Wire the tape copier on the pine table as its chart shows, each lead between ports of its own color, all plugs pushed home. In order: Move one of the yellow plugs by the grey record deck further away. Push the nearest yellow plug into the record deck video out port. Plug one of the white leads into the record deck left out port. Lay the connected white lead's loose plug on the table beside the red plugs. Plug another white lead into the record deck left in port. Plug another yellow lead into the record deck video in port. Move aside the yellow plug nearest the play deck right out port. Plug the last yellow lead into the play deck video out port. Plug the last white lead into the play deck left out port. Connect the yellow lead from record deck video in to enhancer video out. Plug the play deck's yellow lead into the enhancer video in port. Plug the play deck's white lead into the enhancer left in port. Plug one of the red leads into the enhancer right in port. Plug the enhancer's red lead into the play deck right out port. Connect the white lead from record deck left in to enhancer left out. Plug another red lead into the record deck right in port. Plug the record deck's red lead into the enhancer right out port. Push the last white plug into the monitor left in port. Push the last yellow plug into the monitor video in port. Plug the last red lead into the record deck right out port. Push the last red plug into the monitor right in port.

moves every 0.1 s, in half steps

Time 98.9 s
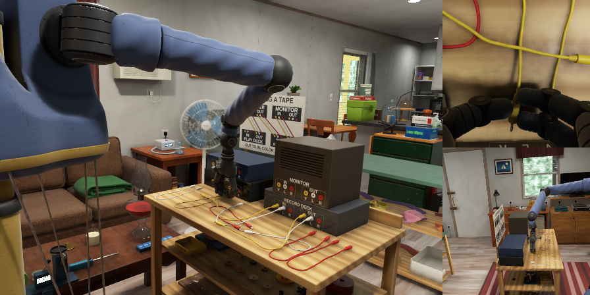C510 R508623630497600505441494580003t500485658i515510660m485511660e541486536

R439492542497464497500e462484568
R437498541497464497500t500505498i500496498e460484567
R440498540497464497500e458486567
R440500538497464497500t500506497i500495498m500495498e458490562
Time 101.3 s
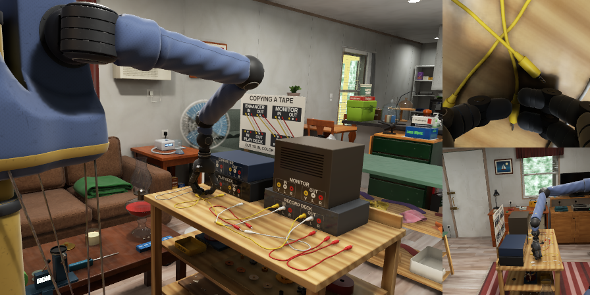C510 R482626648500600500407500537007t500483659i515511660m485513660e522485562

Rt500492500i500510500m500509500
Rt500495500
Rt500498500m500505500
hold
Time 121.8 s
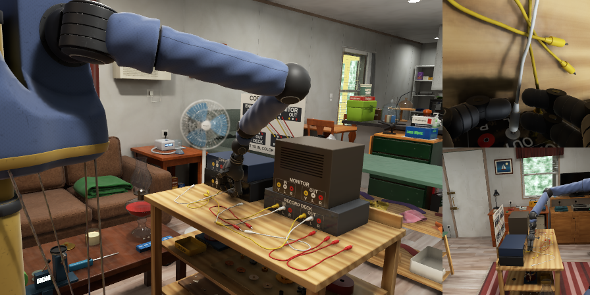C510 R511620639483590539441459569011t500482658i515516660m485516660e550495510

R496504499t500499500m500501500
hold
Rt500506500i500496500m500496500
Ri500495500m500495500
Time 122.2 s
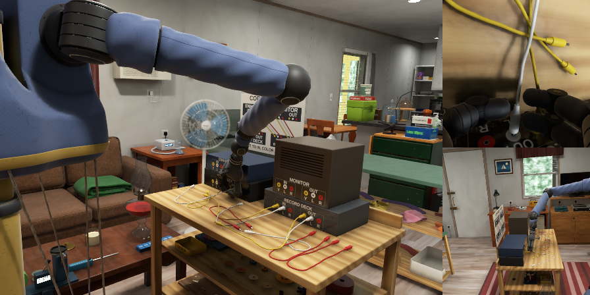C510 R511621639484590540441458569012t500482659i515516660m485517660e550495509

Ri500495500m500495500
Rt500499500i500495500m500500499
Ri500495500
Ri500495500
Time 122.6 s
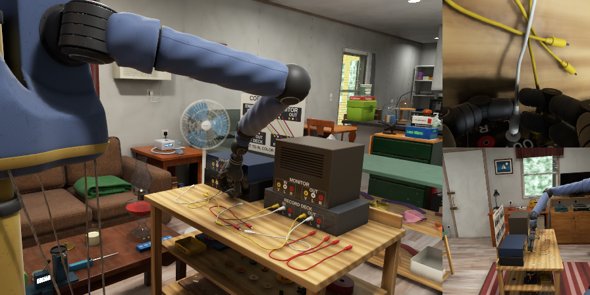C510 R511621639484590540441458569006t500484659i515511661m485515660e550495509

Ri500494499
Ri500494500m500501501
Ri500494500
Rt500506497i500496497m500497499
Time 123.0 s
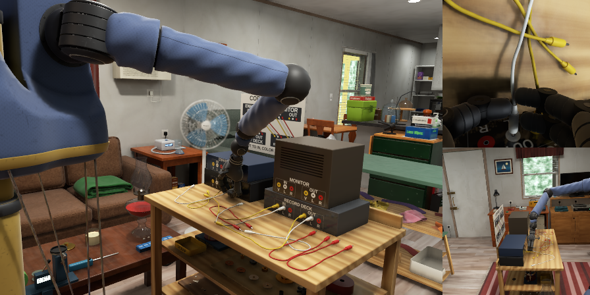C510 R511621639484590540441458569005t500483659i515506661m485516660e550495509

Rt500512494i500493494m500492496
Rt500515491i500490492m500489494
Rt500513492i500490494
R497500501t500512493m500491496
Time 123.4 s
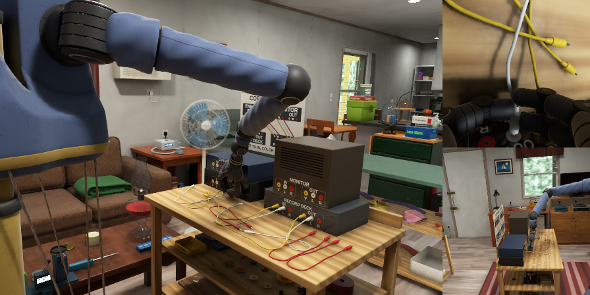C510 R511621639484590540441458569000t500487658i515505659m485513659e550495509

R499500502
R505498506
R510496509
R515496513m500490496
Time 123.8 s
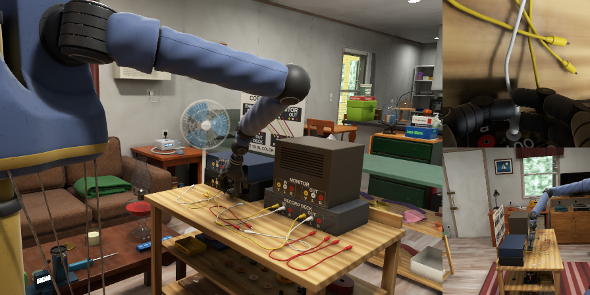C510 R511621639484590540441458569000t500487658i515504659m485513659e550495510

R516496515
R515498513
R510498509t500512493
hold
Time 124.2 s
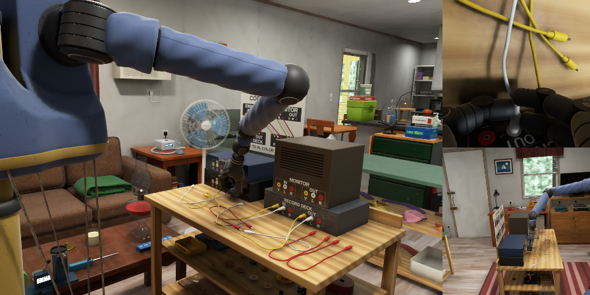C510 R512621640484590540441458569000t500487658i515504659m485513659e549495510

hold
R501498504
R496498499
R494498498t500507496i500498498m500494497
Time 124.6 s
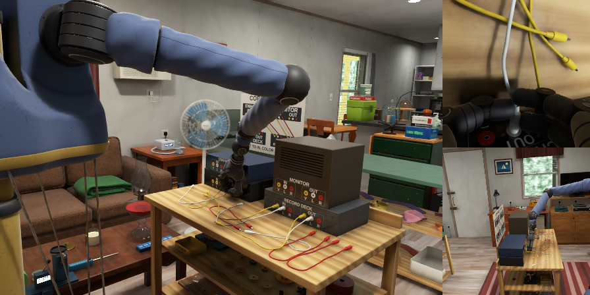C510 R512621640484590541441458569000t500487658i515504659m485513659e550495510

Rt500497499i500509500m500502499
Rt500490502i500516501m500507500
Rt500490502i500515501m500508501
Rt500492501
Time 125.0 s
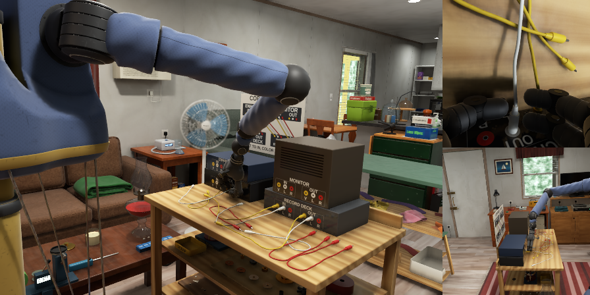C510 R512620640484590540441458569017t500479659i515518660m485519659e550495510

Rt500498500i500504501
Rm500501500
hold
R496500499i500499500
R495498496
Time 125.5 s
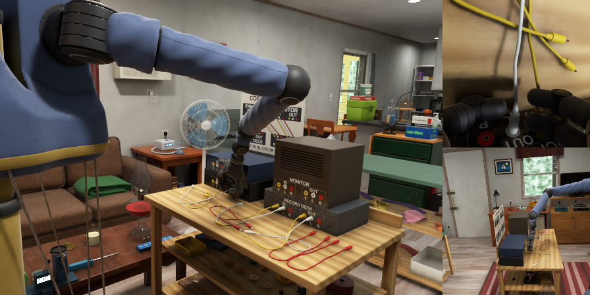C510 R512620640484590540441458569022t500477659i515522660m485521660e550495510

R492484485
R484468476499496497500e509472484
R473456479495480496500e505456506
R464456489490462493500e497446537
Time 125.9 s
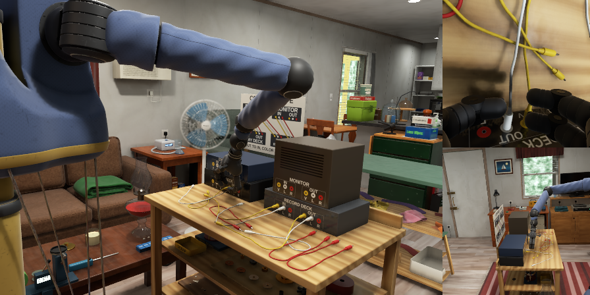C510 R508613636482591537434461564022t500477659i515521660m485521660e551490508

R463472499485446489500e485446569
R465490506483438486500e474450590
R468496509484436485500e467450601
R469500507484436483500e461452601
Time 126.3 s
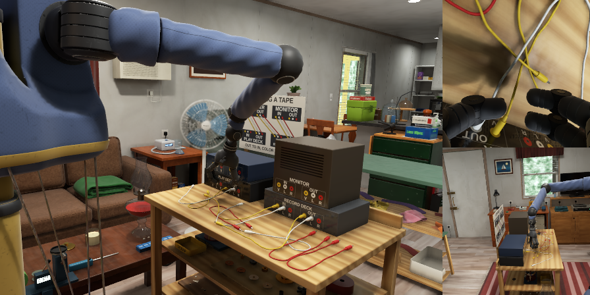C510 R502611636479595521411472536022t500477659i515521660m485521660e547480524

R467500505487434481500e457452600
R467498505489434480500
R465500504493436477500
R467498505495438475500
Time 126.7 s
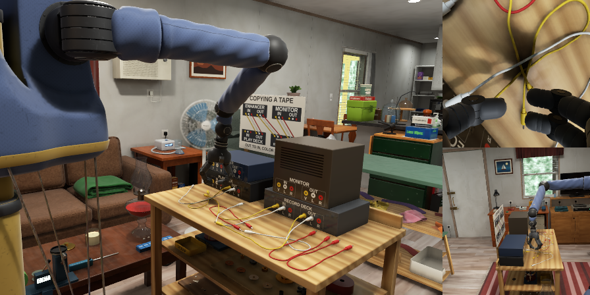C510 R495610637489599505402490485022t500477659i515521660m485521660e538470542

R465502504497438476500
R465504504499438477500e455460564
R466518502502440480500e461476553
R468534503504446480500e479518529
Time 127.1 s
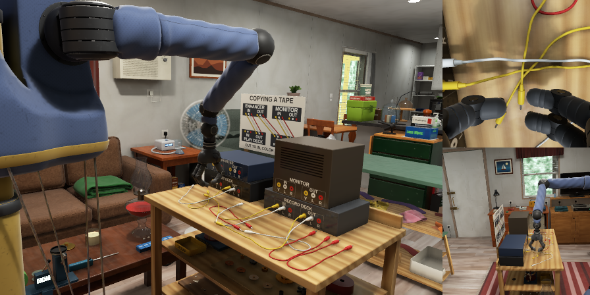C510 R488613638503600504418505444022t500477659i515521660m485521660e529464555

R475544501504460487500e489540515
R482544499502478492500
R493520502503490497500
hold
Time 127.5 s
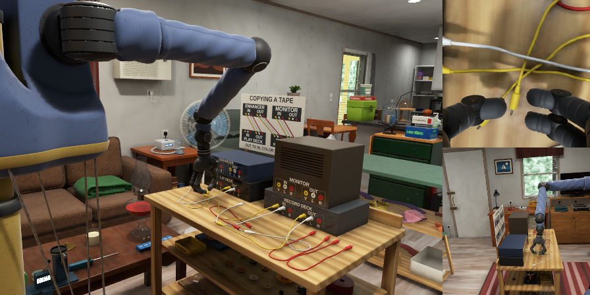C510 R486620638507600506428509432022t500477659i515521660m485521660e527470558

hold
hold
hold
R498506499500502500500
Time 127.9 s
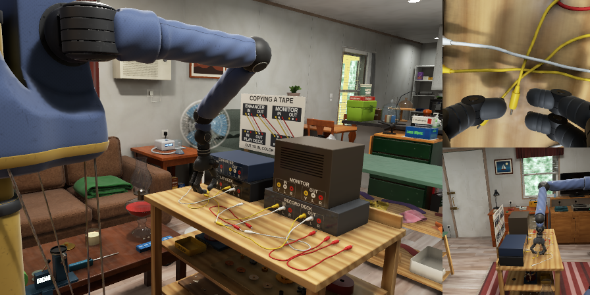C510 R485620638507600507428510432022t500477659i515521660m485521660e527470558

R498510499500504500500
R498512499
R498510499501504498500
R498512499
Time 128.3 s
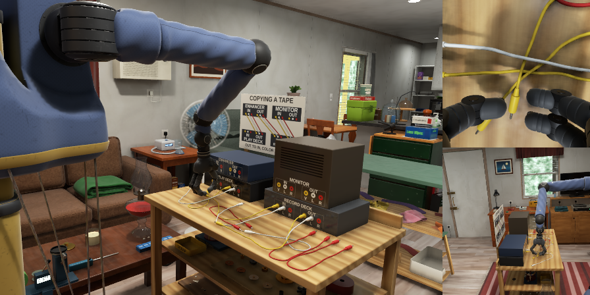C510 R486622638507599507426510434022t500477659i515521660m485521660e527472558

R498512499
R498512499
R498512499
R498512499
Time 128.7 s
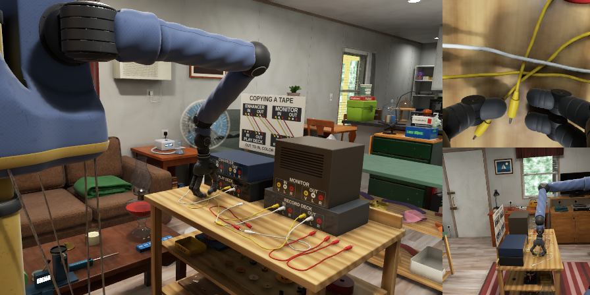C510 R486625638508599507426510434022t500477659i515521660m485521660e526474559

R498512499
R496512499
R496512501
R497512501e501518496
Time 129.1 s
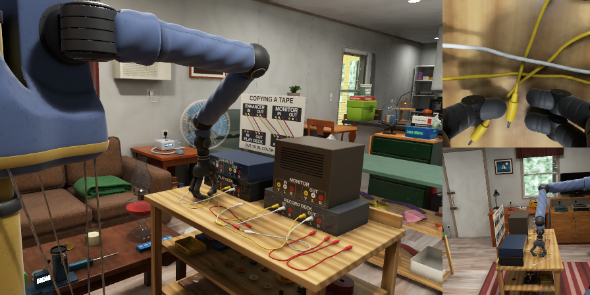C510 R486627638508599507426510434021t500477659i515520659m485521659e526475559

R498500499e501498498
Ri500501501
hold
hold
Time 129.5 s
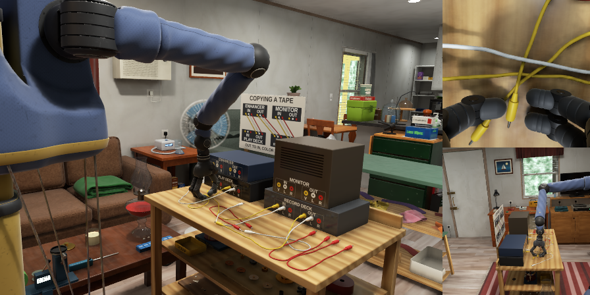C510 R486626638508599507426510434021t500477659i515521660m485521660e526475559

hold
hold
Rt500505500i500495501m500496501
Ri500495500
Rt500505500i500495500m500495500
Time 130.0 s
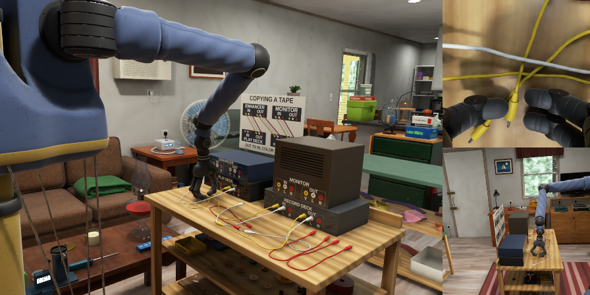C510 R486626637508599507426510434017t500480659i515518660m485519660e526475559

Rt500504500i500495500m500495500
Rt500503500i500495500m500495500
Rt500503500i500495500m500495500
Rt500504500i500495500m500495500
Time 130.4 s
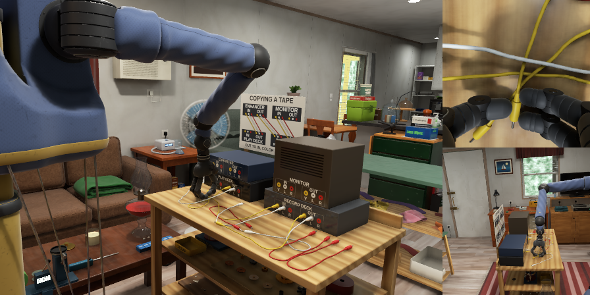C510 R486626638508599507426510434007t500484659i515513660m485514660e526475559

Rt500499500i500500499m500495500
Rt500502499i500498499m500498499
Rt500504497i500496498m500497498
hold
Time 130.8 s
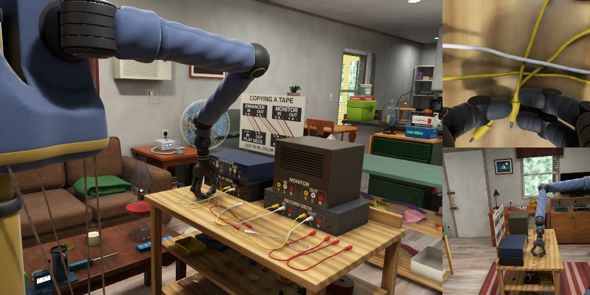C510 R486626637508599507426510434005t500484659i515511660m485511661e526475559

Rt500504498
hold
hold
hold
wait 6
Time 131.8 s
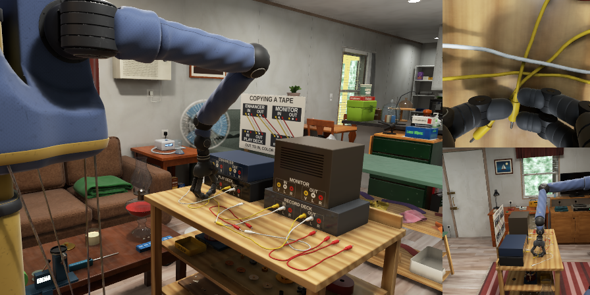C510 R486626637508599507426510434004t500484659i515510660m485511660e526475559

hold
R497484501
R499464502500504500500
R506438502499512502500t500504498
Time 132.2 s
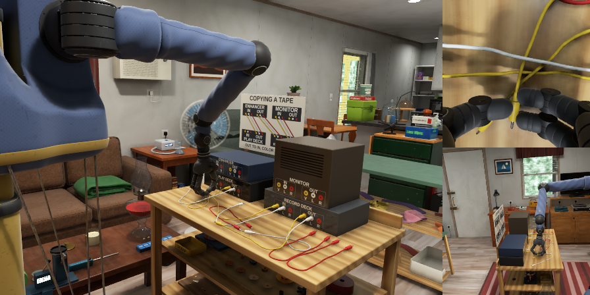C510 R486621638507599507424510435003t500484659i515510660m485511660e527473558

R512422502497522501500t500505498m500497498
R515428505497540501500i500496498
R517444505499558504500
R519460506498568506500t500506497i500495498m500495498e510492488
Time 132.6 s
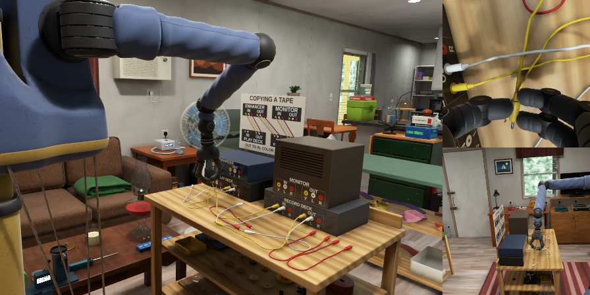C510 R489608638507600504410508458003t500485659i515510660m485511660e530467554

R519466506498568506500e509496490
R517468505499568504500
R518470503501568503500t500507496i500494497m500494497
R518470503503568503500
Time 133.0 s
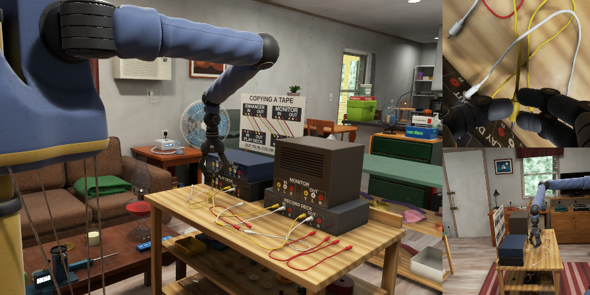C510 R494600639505600501401504515003t500485659i515510661m485511660e532468551

R518470503503568505500t500509495i500493496m500493496
R518470503503568505500
R519474506501566503500
R522486509499560504500
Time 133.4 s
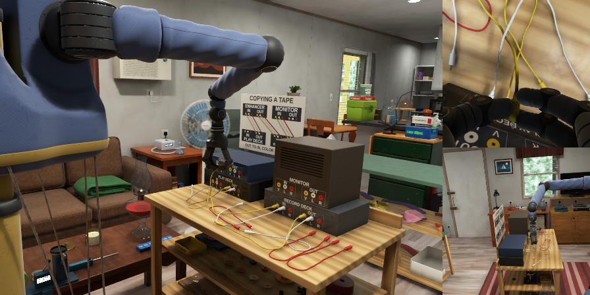C510 R499594641502600501420501560003t500485659i515510661m485511660e536470546

R527498515498552506500
R530510518495532509500
R528514519493512510500
R515510513
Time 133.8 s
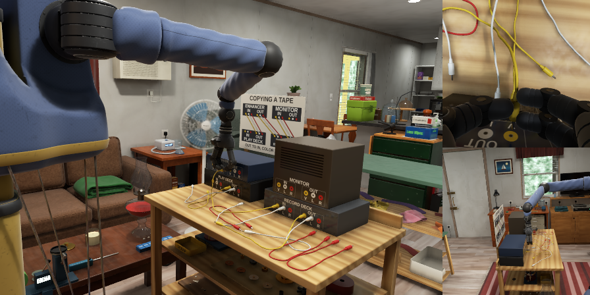C510 R505596644496600498434499575003t500485659i515510661m485511660e535474547

Re487466521
hold
Re491464514
hold
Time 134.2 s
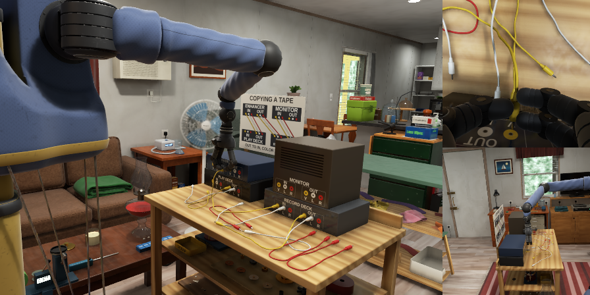C510 R505596644495600497434499575003t500485659i515510661m485511660e534474548

hold
R498502499
Re492474512
R500502500501504498500
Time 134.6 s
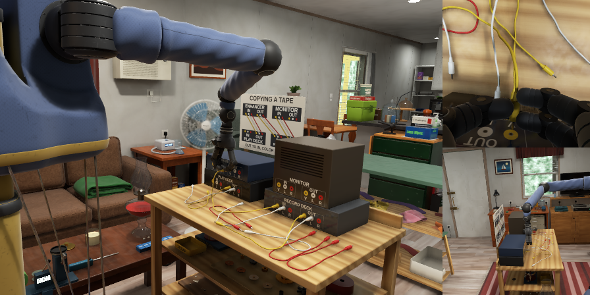C510 R505596645495600497434499575003t500485659i515510661m485511660e534473548

R501500503502506494500e495478511
R503502503
R506498506501502496500
R507502504
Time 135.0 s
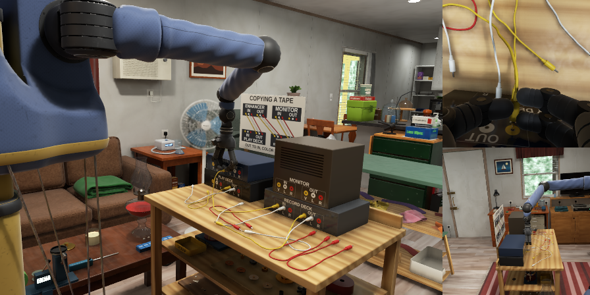C510 R507596646498600498436500577003t500485659i515510661m485511660e533470549

R505498504506500494500
R503498503510500488500
R505498504507500490500
R506498506
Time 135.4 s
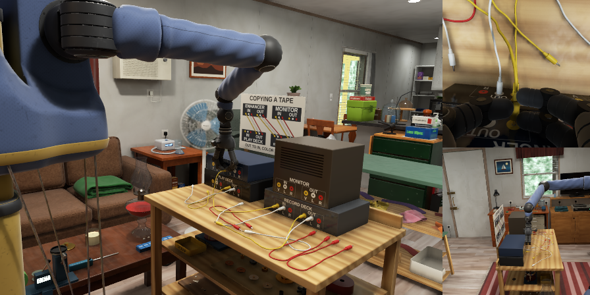C510 R508596646504600503436501577003t500485659i515509660m485511661e534470548

R504498508
R501498504501500498500
hold
hold
R497498501t500504497i500496498m500496498
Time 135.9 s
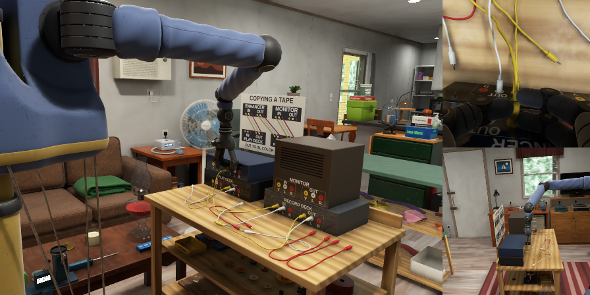C510 R509596647505600503436501577003t500485659i515509660m485511661e534470548

R496498499t500499500i500499500m500499500
R491504495503500497500t500498500i500502500m500502500
R488510492504500495500t500497500i500503500m500503500
R486514490504498493500t500496500i500505500m500505500
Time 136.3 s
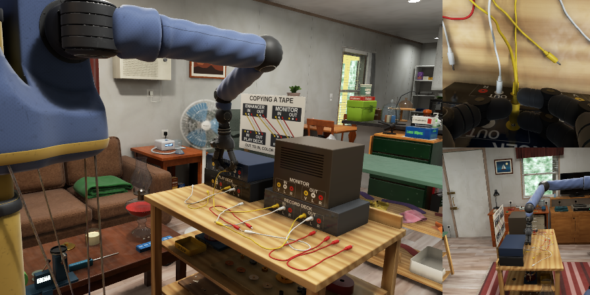C510 R508597646507600504436501577006t500483659i515511660m485513661e535470547

R488514490506498494500t500496500i500507500m500505500
R492510493i500505500
Rt500501500
Rm500500499
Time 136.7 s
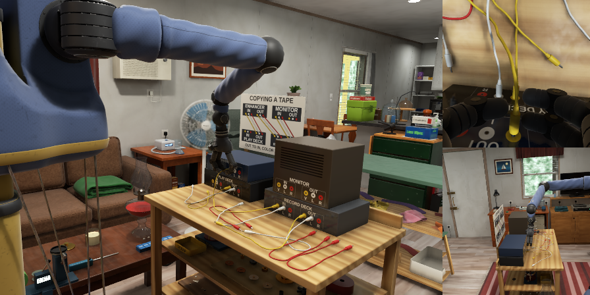C510 R507599645509599507435500576015t500480659i515517660m485518661e535471546

Rt500506499i500495499m500495499
Rt500506500i500494500m500494500
Rt500505500m500495500
Rt500499500i500495500m500500499
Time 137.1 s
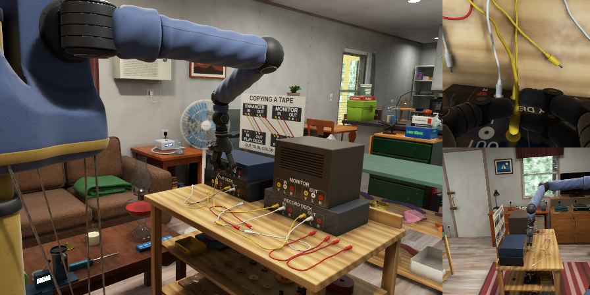C510 R507599645509599507435500576006t500485659i515512660m485514661e535471546

Ri500495500m500500499
Ri500494499
Ri500494500
Rt500501500i500498500
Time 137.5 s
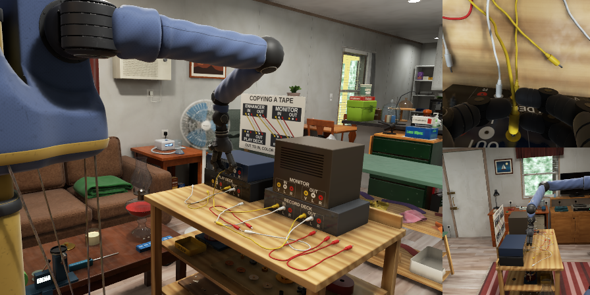C510 R507599645509599507435500576006t500483659i515507661m485515660e535471546

Rt500505497i500497498m500496498
Rt500508496i500496497m500494498
Rm500495498
R497500501
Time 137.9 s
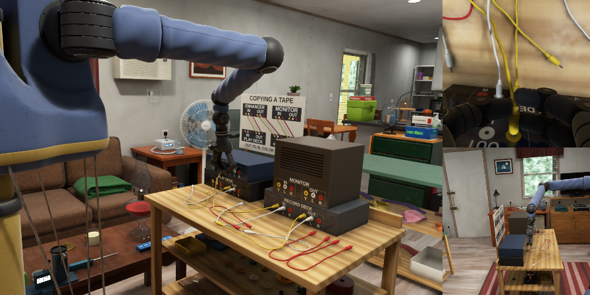C510 R507599645509599507435500576002t500485658i515506660m485513660e535471546

Ri500496498m500495498
Rt500506497
R499500502t500508496i500495497m500494497
R505498506t500509495i500494496m500493496
R510496509t500510494i500493496m500492496
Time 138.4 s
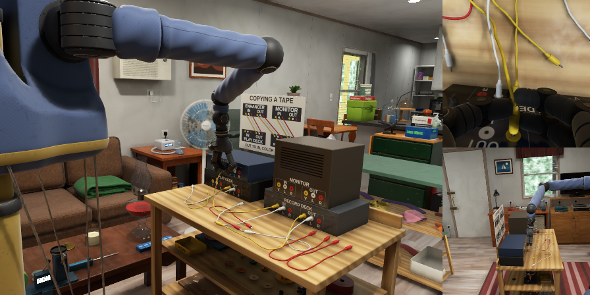C510 R507599645509599507435500576001t500486658i515505659m485513660e535471546

R513496512t500511494i500492496m500491496
R515498513t500512493i500492496m500490495
R511498512t500513493i500491496m500489495
hold
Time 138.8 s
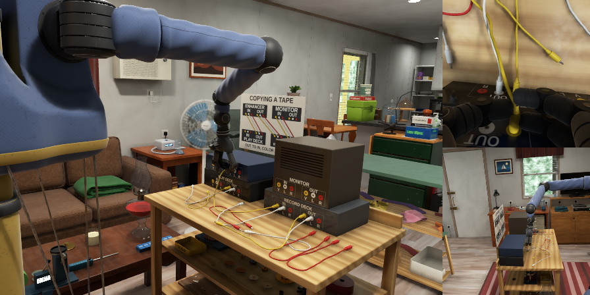C510 R508599646509599507435501576000t500486658i515504659m485513660e535471547

hold
Ri500491495
R508498507
R501498503
R496498499i500492495e499490504
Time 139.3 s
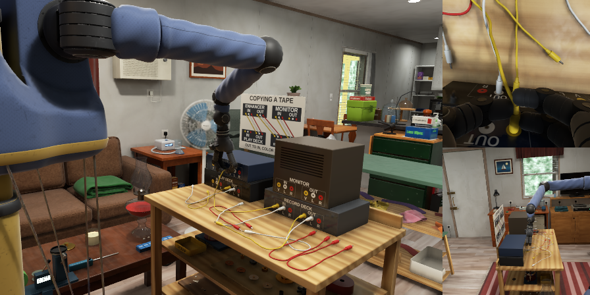C510 R508599646510599507435500576000t500486658i515504659m485513660e535471546

R496498499t500508495i500498497m500494496
R496498499t500498499i500509500m500502499
Rt500492500i500516501m500508500
R496498499t500491500i500515501m500508500
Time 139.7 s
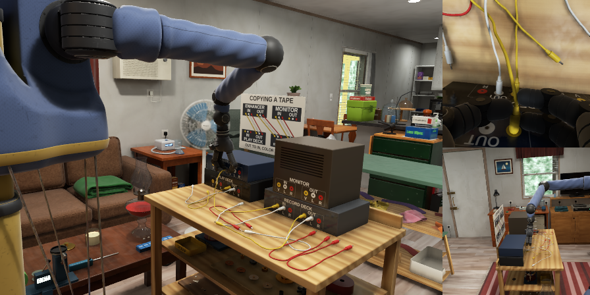C510 R508599646509599507436500576008t500483658i515512659m485516660e535470546

Rt500492501i500511501
Rt500497501i500504501
hold
Rt500501500
R496500499
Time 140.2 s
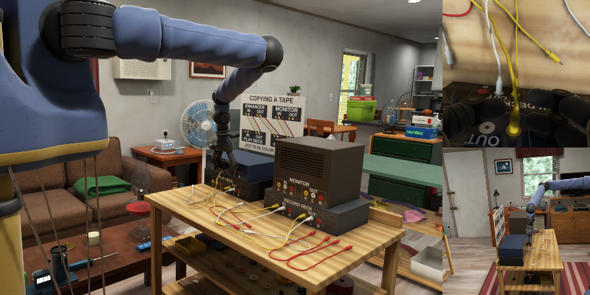C510 R508598646509599507435500576023t500477659i515522660m485522660e535470546

R494498498
R486484491m500499500
R477468487498498499500
R466454494497484501500
